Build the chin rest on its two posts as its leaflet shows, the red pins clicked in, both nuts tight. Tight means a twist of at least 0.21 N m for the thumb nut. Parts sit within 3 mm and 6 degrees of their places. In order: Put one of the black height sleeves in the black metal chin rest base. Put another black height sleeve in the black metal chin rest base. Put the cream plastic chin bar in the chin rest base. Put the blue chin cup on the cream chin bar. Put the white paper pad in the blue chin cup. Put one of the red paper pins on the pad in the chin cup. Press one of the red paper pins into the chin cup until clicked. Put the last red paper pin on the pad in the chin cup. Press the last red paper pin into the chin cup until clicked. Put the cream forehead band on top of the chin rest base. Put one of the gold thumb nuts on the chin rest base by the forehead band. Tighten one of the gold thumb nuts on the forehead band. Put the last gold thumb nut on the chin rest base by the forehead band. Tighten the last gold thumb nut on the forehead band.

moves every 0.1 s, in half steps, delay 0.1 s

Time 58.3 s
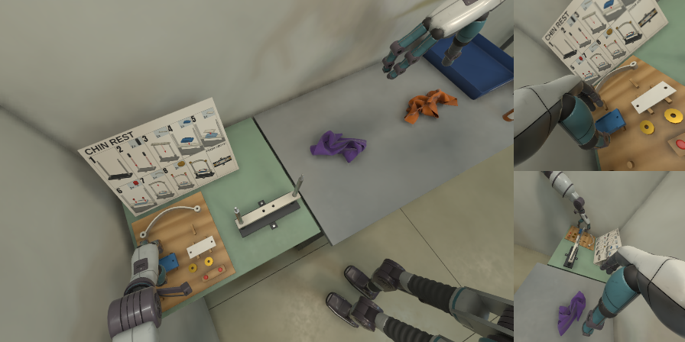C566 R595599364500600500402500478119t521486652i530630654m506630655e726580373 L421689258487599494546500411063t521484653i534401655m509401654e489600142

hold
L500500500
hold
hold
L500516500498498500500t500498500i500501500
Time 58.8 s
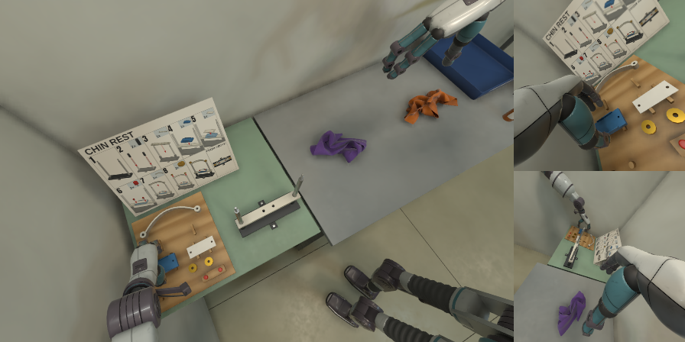C566 R595599364500600500402500478119t521486652i530630654m506630655e726580373 L421689258487599494546500411063t521484653i534401655m509401654e489600142

L502534500t501494500i499502500m500502500
L502542500t500498500m500501500
L500538500t500498500
L500534500t500494500i500503500m500503500
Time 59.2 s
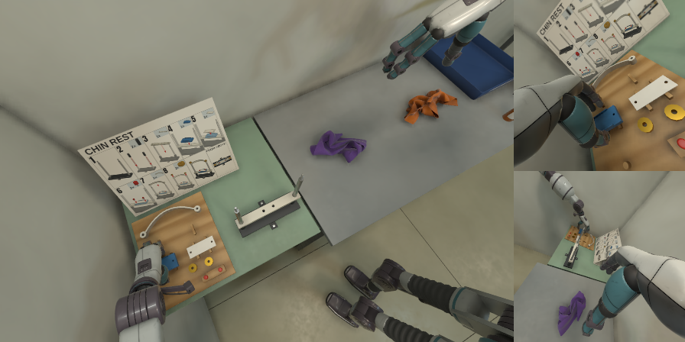C566 R595599364500600500402500478119t521486652i530630654m506630655e726580373 L421697258487599493546500411058t521480653i533402655m509402654e489603144

L500526500t500498500
Lt500496500i500505500m500505500
Lt500497500i500505500m500505500
Li500505500m500505500
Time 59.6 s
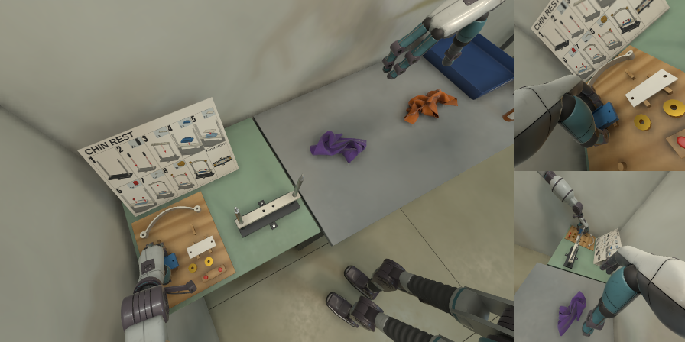C566 R595599364500600500402500478119t521486652i530630654m506630655e726580373 L421700258487599493546500411049t522476653i533407655m509407654e489604145

Lt500497500i500505500m500505500
Lt500497500i500505500m500505500
Lt500502500i500505500m500501500
Lt500496500i500502500m500501500
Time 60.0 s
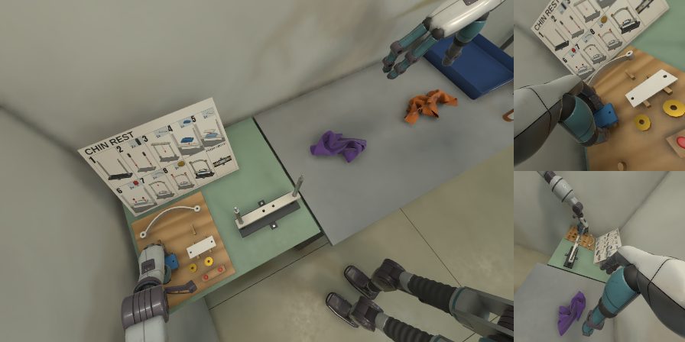C566 R595599364500600500402500478119t521486652i530630654m506630655e726580373 L421700258487599493546500411044t522475653i533412655m509411655e489604145

Lt501490499i500503499m500503499
L500502500t501484497i500504498m500506498
Lt501486497i499505498
Lt501486498i499508499m500508498
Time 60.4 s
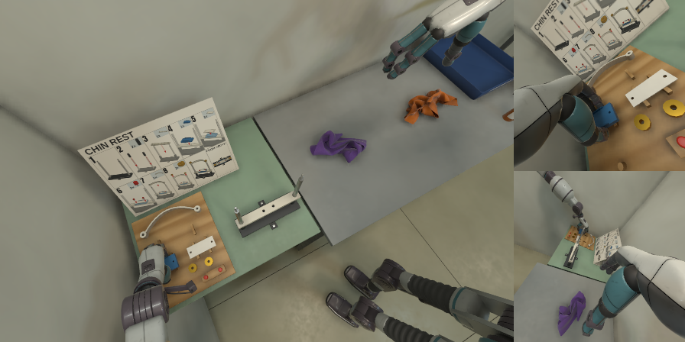C566 R595599364500600500402500478119t521486652i530630654m506630655e726580373 L421700258487599493546500411041t522473653i534411654m509411654e489605145

hold
L500488500
L502470500
L514452499e501474484
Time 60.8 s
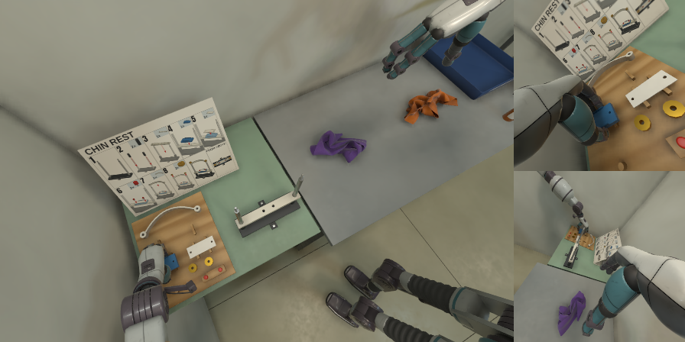C566 R594599364500600500402500478119t521486652i530630654m506630655e726580373 L421697258487599493546500411041t522474653i533412655m509412654e489604144

L538444499
L566448500
L590462500
L602470499498498500500
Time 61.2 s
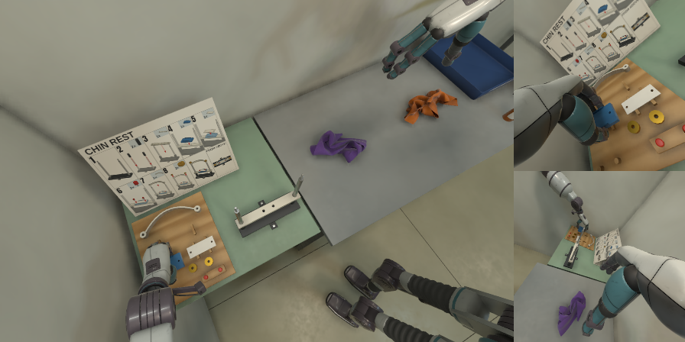C566 R595599364500600500402500478119t521486652i530630654m506630655e726580373 L435687258486599493546500411041t522474653i533412655m509412654e491598137

L606474499
L608476500
L606476501500500498500
L607478505
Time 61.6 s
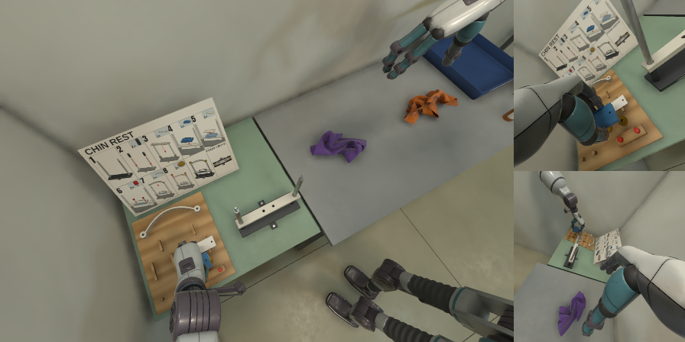C566 R595599364500600500402500478119t521486652i530630654m506630655e726580373 L458681258486599492547500412041t522474653i533412655m509412654e495597130

L607478509e503496494
L606480517e497500506
L605484525500498498500e491508517
L603488533
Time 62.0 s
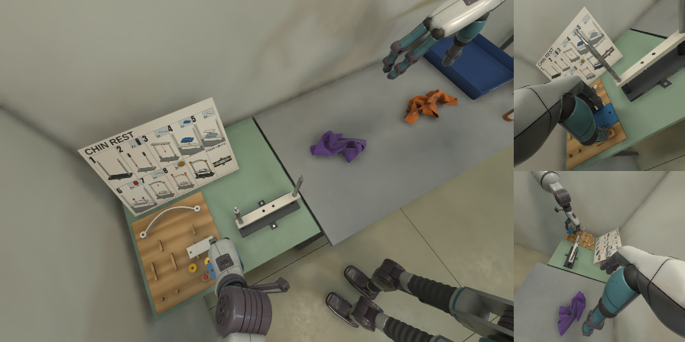C566 R595599364500600500402500478119t521486652i530630654m506630655e726580373 L481677261486599493548500412041t522474653i533412655m509412654e495597130

L602488539
L598492544
L599494548
L589496558e474542587
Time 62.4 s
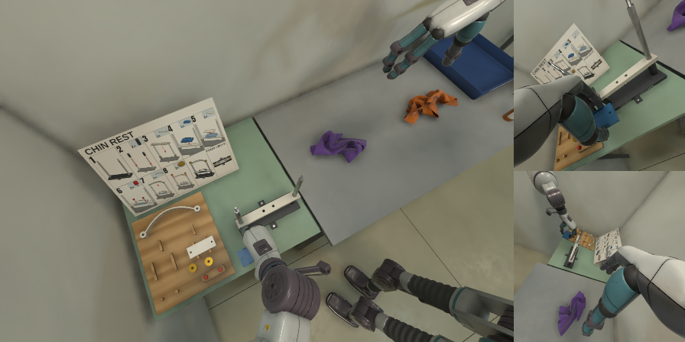C566 R595599364500600500402500478119t521486652i530630654m506630655e726580373 L502675270487599493548500413041t522474653i533412655m509412654e491605141

L575496574
L546498588
L510506595
L486508592e486520592
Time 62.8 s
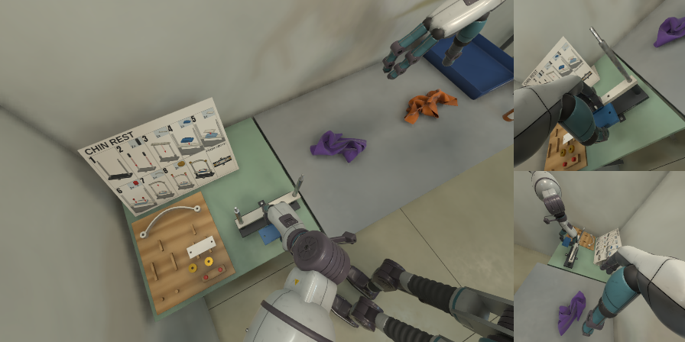C566 R595599364500600500402500478119t521486652i530630654m506630655e726580373 L512675288487599492548500413041t522474653i533412655m509412654e486614163

L479508578
L479508558
L485512535
L490510519
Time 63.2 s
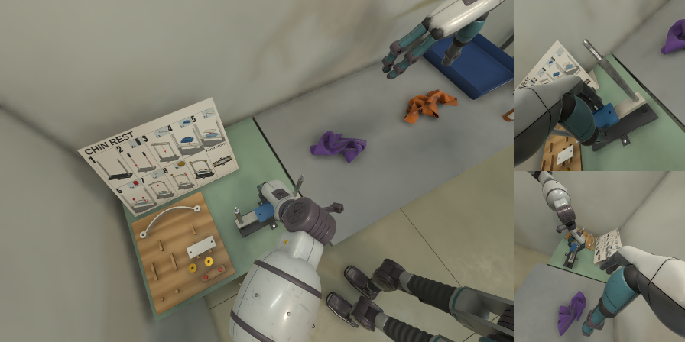C566 R595599364500600500402500478119t521486652i530630654m506630655e726580373 L508678302487599492548499412041t522474653i533412655m509412654e484617176

hold
hold
hold
hold
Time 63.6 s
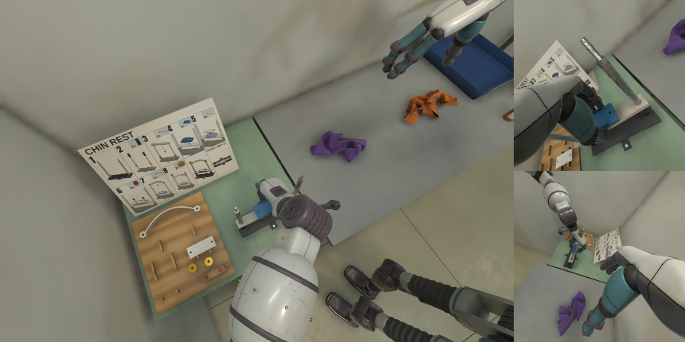C566 R595599364500600500402500478119t521486652i530630654m506630655e726580373 L508678303487599492548500412041t522474653i533412655m509412654e485617176

hold
L500500502500502498500
hold
L498504500
L498508500
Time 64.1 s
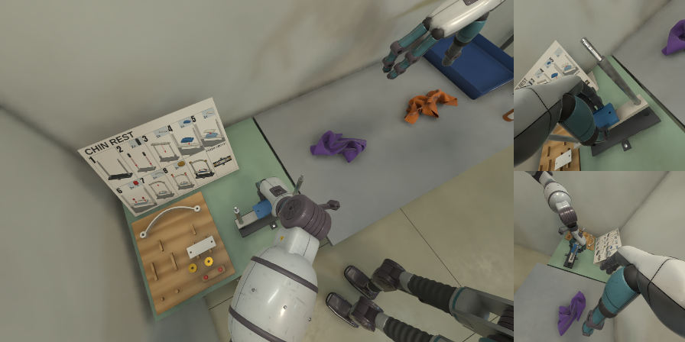C566 R595599364500600500402500478119t521486652i530630654m506630655e726580373 L508679303488599492547499412041t522474653i533412655m509412654e485617176

L500510500
L500508500
L500510500
L500512500
